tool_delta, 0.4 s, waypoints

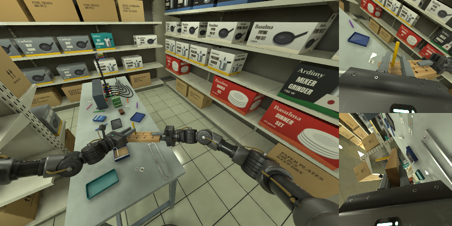R -89 518 427, -98 16 14, 12 95 -29, 20. L -220 485 445, 53 19 83, 84 -25 -48, 29. Base. Camera 1485, 0 63 78, 100 0 0

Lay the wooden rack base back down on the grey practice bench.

R496496504495495491480 L524521455502487514519 B500500500
